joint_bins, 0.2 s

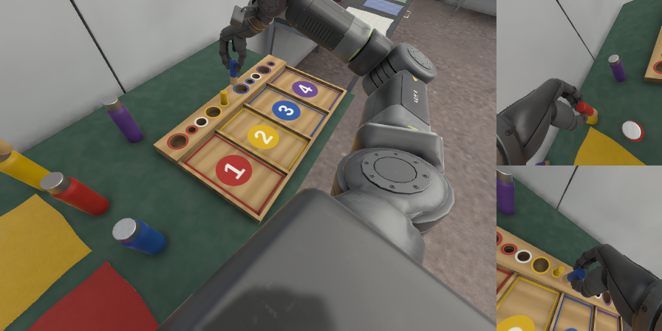R joints 76 75 -56 100 78 -71 15, 511 -411 989, 1 0 -100, 99 14 1, 16, tips 15 31 124, 23 62 125, 6 62 125, -10 42 56, -22 41 51. L joints 77 28 -36 97 57 -100 22, 551 134 1058, 0 -3 -100, -90 43 -2, 13, tips 15 -31 125, 24 -63 126, 6 -55 124, -10 -43 56, -22 -42 51. Torso joints 242. Base. Head -43 54. Camera 87 -51 1316, 35 -40 -85, -68 -73 6

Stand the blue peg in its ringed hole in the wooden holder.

129 124 129 108 122 127 126 3 127 128 128 128 128 128 128 128 128 128 128 128 127 129 127 131 112 120 127 122 129 135 0 128 127 127 128 128 128 128 128 128 128 128 128 128 128 128 128 128 128 128 128 128
